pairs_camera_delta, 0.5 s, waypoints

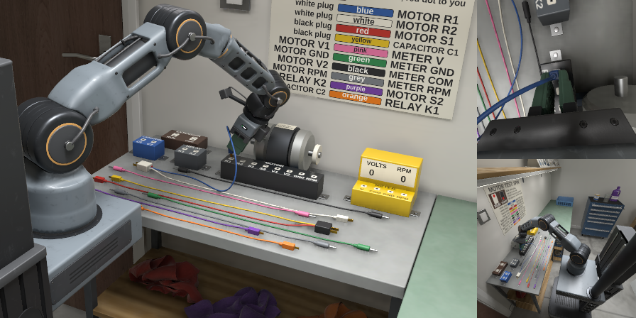R -5 -34 1543, -45 70 55, 42 -38 82, 11. Base. Camera 1492, 3 -91 -41

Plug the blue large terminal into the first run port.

position x=+0 y=+7 z=+3 rotation rx=-0.1 ry=+0.2 rz=-0.2 grip=-11 | base forward=+0 left=+0 turn_left=+0.0
